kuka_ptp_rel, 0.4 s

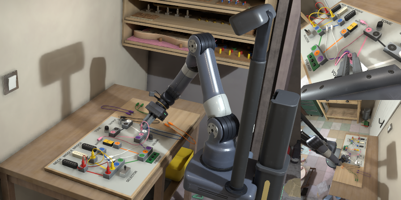R joints 33 38 107 63 60 -139, 457 -49 86, 38 67 -63, 87 -49 0, 11. Torso joints 508. Base. Camera -272 1505 1035, 37 -82 -43, -90 -43 5

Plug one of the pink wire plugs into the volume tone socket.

PTP_REL {A1 0.11, A2 0.84, A3 -0.04, A4 0.68, A5 0.29, A6 -0.85}
GRIP(0.0)
